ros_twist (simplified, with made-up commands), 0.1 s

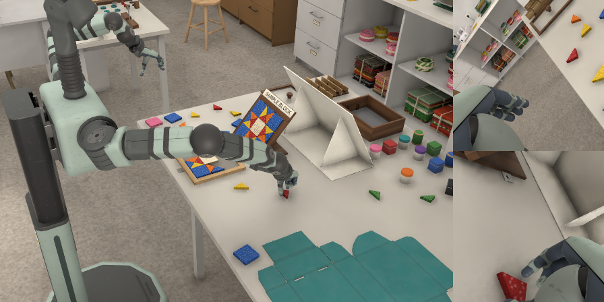R 628 -325 869, 0 0 -100, 90 44 0, 19, tips 12 17 105, 12 61 105, 6 36 62, -9 34 56. L 441 399 1050, -1 1 -100, -99 -17 1, 81, tips 13 10 103, 18 -89 104, 3 -89 105, -11 -90 102. Base. Camera -160 -1357 1929, 39 72 -57, 88 -48 0

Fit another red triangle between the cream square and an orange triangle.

right_twist: {linear: {x: 0.000, y: 0.000, z: -0.009}, angular: {x: 0.00, y: 0.00, z: 0.00}}
right_gripper: {position: 0.007}
right_thumb: {thumb_x: 0.000, thumb_y: 0.000, thumb_z: 0.000}
right_index: {index_x: 0.000, index_y: 0.000, index_z: 0.000}
right_middle: {middle_x: 0.000, middle_y: 0.000, middle_z: 0.000}
right_ring: {ring_x: 0.000, ring_y: 0.000, ring_z: 0.000}
left_twist: {linear: {x: 0.000, y: 0.000, z: 0.000}, angular: {x: 0.00, y: 0.00, z: 0.00}}
left_gripper: {position: 0.081}
left_thumb: {thumb_x: 0.000, thumb_y: 0.000, thumb_z: 0.000}
left_index: {index_x: 0.000, index_y: 0.000, index_z: 0.000}
left_middle: {middle_x: 0.000, middle_y: 0.000, middle_z: 0.000}
left_ring: {ring_x: 0.000, ring_y: 0.000, ring_z: 0.000}
cmd_vel: {linear: {x: 0.000, y: 0.000}, angular: {z: 0.00}}
